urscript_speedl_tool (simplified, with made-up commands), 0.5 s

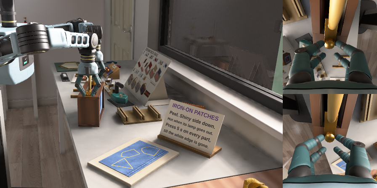R -212 435 1310, 0 100 0, 99 0 11, 26, tips 18 -21 131, 19 21 131, -19 18 130, -19 -18 129. L -218 436 1561, 0 100 0, -99 0 -10, 26, tips 19 22 131, 19 -21 131, -19 -19 130, -19 19 130. Base. Camera 603, 1 32 95, 100 -3 0

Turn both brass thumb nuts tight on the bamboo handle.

right: speedl(in_tool([0.007, 0.024, 0.001, 0.00, 0.00, -1.34]), a=5)
right: rq_move(244)
right: set_thumb([0.000, 0.011, -0.002])
right: set_index([0.000, -0.014, -0.002])
right: set_middle([0.000, -0.014, -0.002])
right: set_ring([0.000, 0.013, -0.002])
left: speedl(in_tool([0.007, 0.022, 0.001, 0.00, 0.00, -1.34]), a=5)
left: rq_move(244)
left: set_thumb([0.000, -0.011, -0.002])
left: set_index([0.000, 0.015, -0.004])
left: set_middle([0.000, 0.014, -0.002])
left: set_ring([0.000, -0.014, -0.004])
set_base([0.000, 0.000, 0.000])
